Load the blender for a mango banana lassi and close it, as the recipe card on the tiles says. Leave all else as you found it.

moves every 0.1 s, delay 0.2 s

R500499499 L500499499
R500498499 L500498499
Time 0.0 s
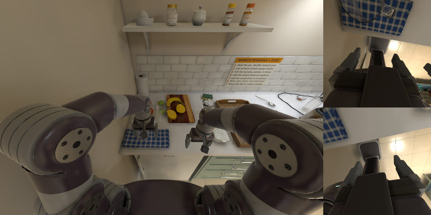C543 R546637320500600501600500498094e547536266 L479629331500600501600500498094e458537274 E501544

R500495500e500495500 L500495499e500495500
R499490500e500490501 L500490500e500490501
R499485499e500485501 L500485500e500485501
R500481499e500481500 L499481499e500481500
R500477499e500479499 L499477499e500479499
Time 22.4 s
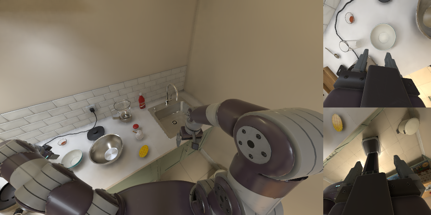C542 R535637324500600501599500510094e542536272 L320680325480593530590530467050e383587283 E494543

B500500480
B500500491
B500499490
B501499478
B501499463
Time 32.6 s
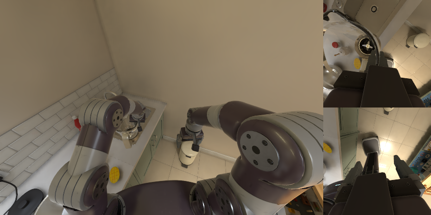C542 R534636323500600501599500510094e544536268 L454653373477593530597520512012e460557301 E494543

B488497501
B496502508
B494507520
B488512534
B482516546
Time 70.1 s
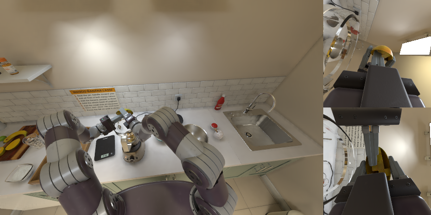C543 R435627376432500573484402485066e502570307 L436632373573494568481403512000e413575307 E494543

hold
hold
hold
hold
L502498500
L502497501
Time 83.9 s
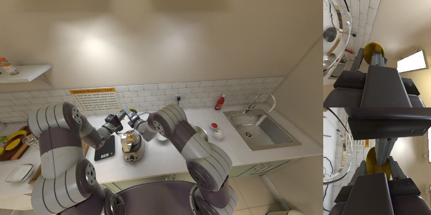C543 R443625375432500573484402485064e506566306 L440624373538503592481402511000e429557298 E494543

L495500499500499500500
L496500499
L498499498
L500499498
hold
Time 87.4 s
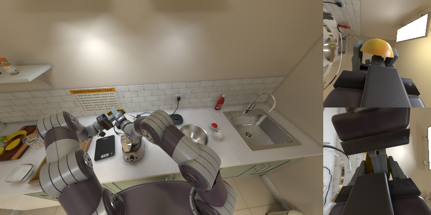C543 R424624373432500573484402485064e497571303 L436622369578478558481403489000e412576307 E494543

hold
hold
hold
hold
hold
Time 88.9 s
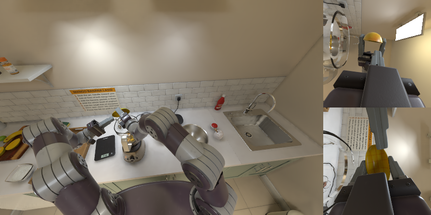C543 R436628377432508573481402492064e506567307 L423626359578479559482402488010e403578300 E494543

R552515510489501495500 L490510506503488513514
R552517509488501495500 L487515510503488513500
R552519508488501495500 L485518513502488514507
R552520507489502494500 L485520515501489514500
R552520506489502494500 L486521515500489514508
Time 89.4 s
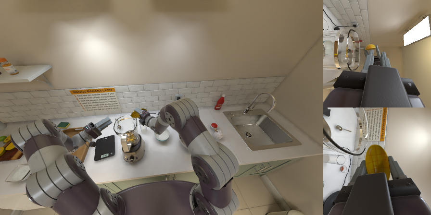C543 R460636383433526570473404510064e517563311 L417631361568491573506402482022e402575297 E494543

R553521504489502494500 L486523515499489515500
R554521503489502494500 L486524514499489516507
R553521503489503494500 L488526511498490516500
R552521502490503494500 L490527509497491516507
R552521502490503494500 L493528507497493516500
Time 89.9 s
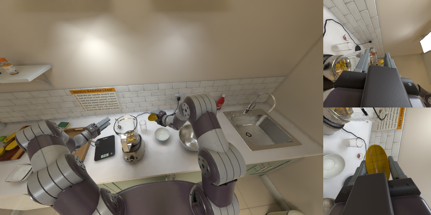C543 R488648386439547564464412530064e532561315 L408644370552508585536408486044e402578298 E494543

R552521501490503495500 L496529503497494517508
R552521500491503494500 L499530500496496518500
R553521499491503494500 L501530497495497518507
R552521499491503494500 L501530494495497517500
R552522498491504494500 L502530491495498517506
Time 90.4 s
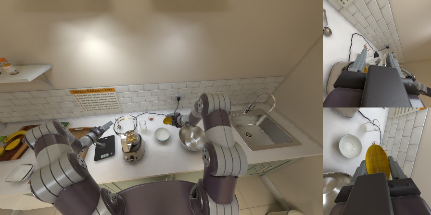C543 R519661387449566556456425549064e549564321 L404662373535528589567426497066e404582301 E494543

R551522498491504493500 L501528490494499517500
R551523497491504493500 L500527488494498517500
R550525496491504492500 L499527486493498517500
R549527496491505492500 L498528484493499517500
R547530496491505492500 L497527482493500516500
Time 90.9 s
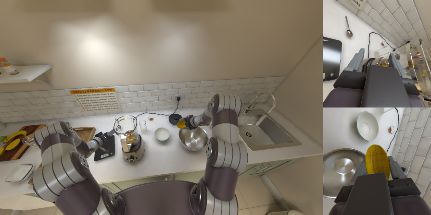C543 R544673386460579547453438563064e559568324 L404677369521544587585448505072e406585303 E494543

R541534495490505491500 L495525482493499516500
R529538495489505491500 L494525481492499516500
R517540496490504491500 L494525480492500516500
R507539498494502494500 L493525480492500516500
R501536499 L493523481492500515500
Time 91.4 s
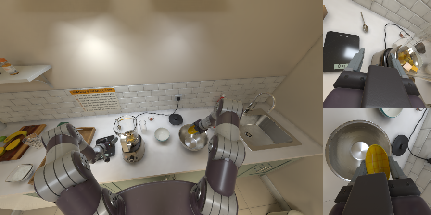C543 R568693384477592532451461578064e568583332 L402694359502561579598481512072e408591303 E494543

R499535499 L495513488495500510500
R498535498
R498535498 L500499499
R499534499
R499534500
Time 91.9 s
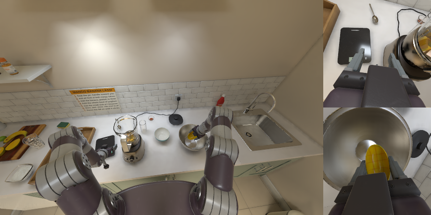C543 R569712384481594528450466580064e569597336 L399702353491567573599500512072e410594304 E494543

R498531500
R498519499
hold
hold
hold
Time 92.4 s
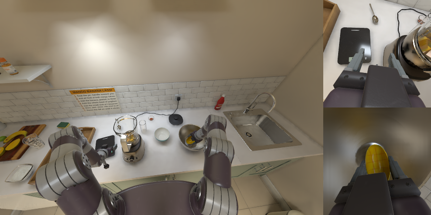C543 R569728384481594529450466580064e570612338 L399702353491567573599500512072e410594304 E494543

hold
hold
R498500499 L499499500
L498499499
R499499499
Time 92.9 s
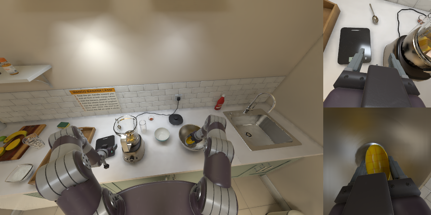C543 R569728384481594529450466580064e570613338 L399702353491567573599500512072e410594304 E494543

hold
hold
R500505498
R500510498500501500524
R500507499
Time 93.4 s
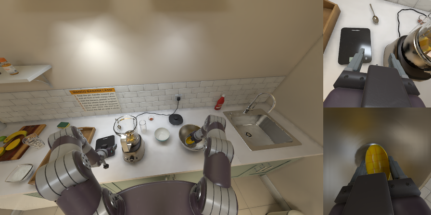C543 R568729384481594529450466580064e569613338 L399701353491567573599500512072e410594304 E494543

hold
hold
hold
hold
R500496499
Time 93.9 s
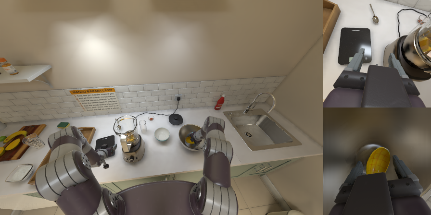C543 R568732384481594529451466580088e569616338 L399701353491567573599500512072e410594304 E494543

R500481499
R500465499
R500458499 L500499499
R500457498
R500456498
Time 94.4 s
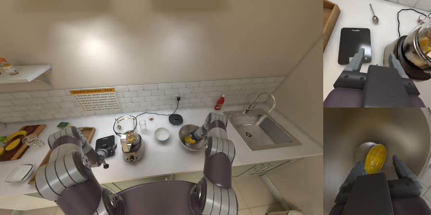C543 R568722384482594529451465580088e569608338 L399702353491567573599500512072e410594304 E494543

R500458499500500501497
R499464499500506505500
R498469499501512509500
R497472498501515511500
R496472496501516511497
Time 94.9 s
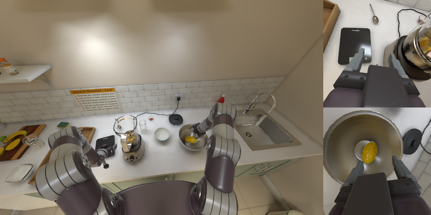C543 R568698385479592532461462584085e569586333 L399702353491567573599500512072e410594304 E494543

R495472494501516511500
R494473494501515512500
R493473493501515512500
R493473492501515512497
R493473491501515512500
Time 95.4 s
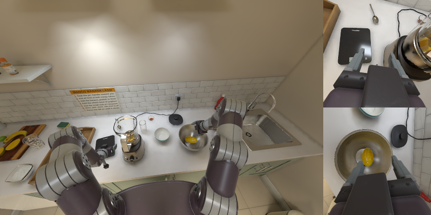C543 R566685383471587541493455589082e570576328 L399701353491567573599500512072e410594304 E494543

R493473491501514511500
R493473491501514511500
R493474490501515512496
R493474490501515512500
R493474490501515511500
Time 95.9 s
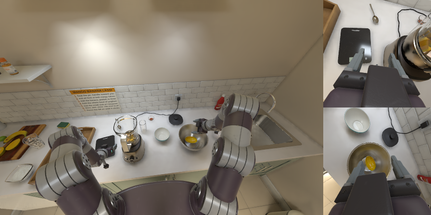C543 R562670378467579552528456585075e568565319 L399702353491567573599500512072e410594304 E494543

R493474490502515511500
R493474490502515511496
R494474490502514511500
R494475490502514511500
R494476489502515511500
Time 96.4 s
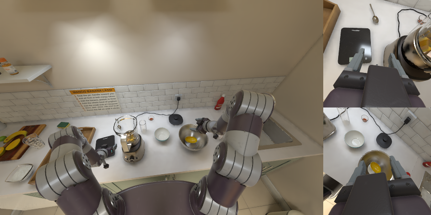C543 R558656373468570564561463570071e565555309 L399702353491567573599500512072e410594304 E494543

R494476489503515511500
R494476489503515511500
R495476488503515511500
R496476488503514511500
R496476488503514511500e486489474
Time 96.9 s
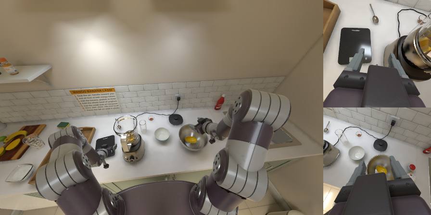C543 R555643368475560576585475547071e559547298 L399702353491567573599500512072e410594304 E494543

R496477488504514511500
R497477487504514511500
R497477487504514512500
R497479488504513511500
R499487492503508506500
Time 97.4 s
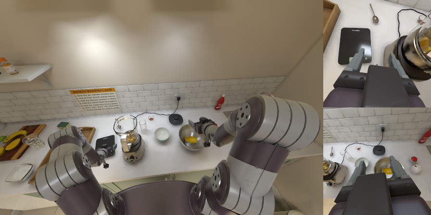C543 R553630361486551585598493520071e551540283 L399701353491567573599500512072e410593304 E494543

hold
R501499500500500501500
hold
hold
hold
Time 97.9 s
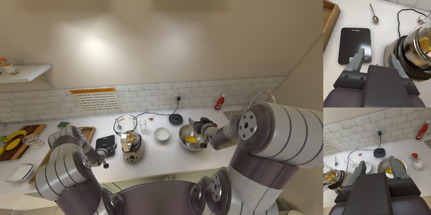C543 R552625359491547588599501510071e548538276 L399701353491567573599500512072e410593304 E494543

hold
hold
R501499498
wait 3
B500502500
B500507500
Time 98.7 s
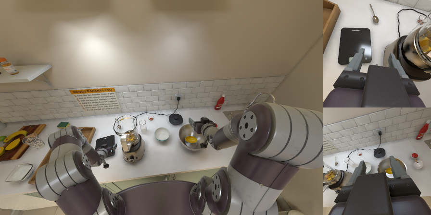C543 R552625359490547588599501510071e548538276 L399701353491567573599500512072e410593304 E494543

B500512500
R498499498500500499500 B500516500
B500521500
B500526500
B500531501
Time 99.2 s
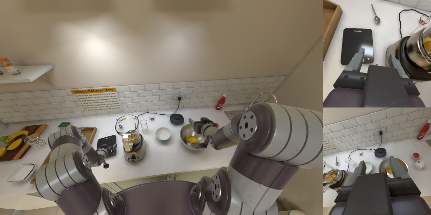C543 R552625359490547588599501510071e547538276 L399701353491567573599500512072e409593304 E494543

B500535501
B500539500
B500543500
B499546501
B499550501
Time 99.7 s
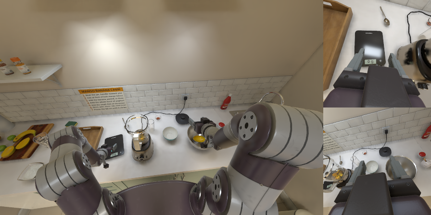C543 R552625358491547588599500510071e544538275 L399701353491567573599500512072e407593304 E494543

B500553500
B500556500
R499499500 B500560501
B500563501
B500564501
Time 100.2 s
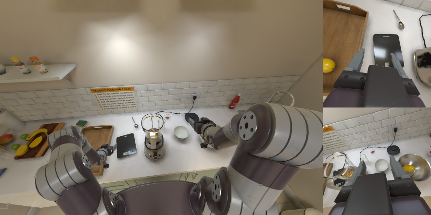C543 R552625359491547588599500510071e547538276 L399701354491567573599500512072e410593304 E494543

B499566500
B499568500
B500569501
B500569501
B500570501
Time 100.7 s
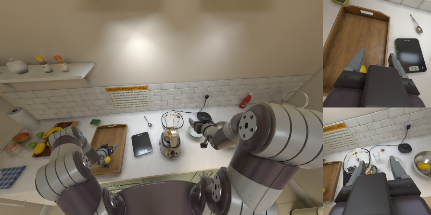C543 R552625359491547588599500510071e548538276 L399701353491567573599500512072e410593304 E494543

B500571501
B500572501
R500499498 B499571500
B499570500
B500570501
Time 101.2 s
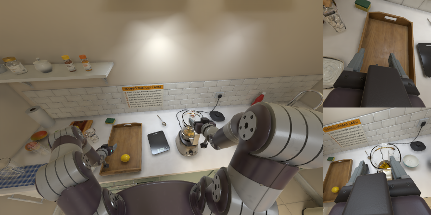C543 R552625359491547588599500510071e544538275 L399701353491567573599500512072e406593304 E494543

B500567501
B500566501
B500565501
B499563500
B499560500
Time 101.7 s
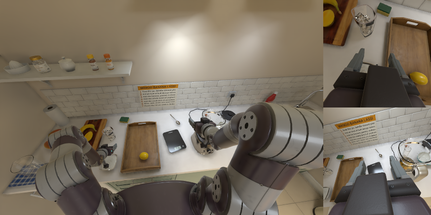C543 R552625359491547588599500510071e548538276 L399701354491567573599500512072e410593304 E494543

L501499498 B500556501
B500554501
B500551500
B500546500
B500543501
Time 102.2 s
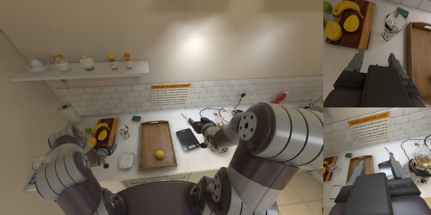C542 R553625359491547588599500510071e548538276 L399701354491567573599500512072e411593305 E494543

B500539501
B500535500
B499531500
B499526500
B500522500
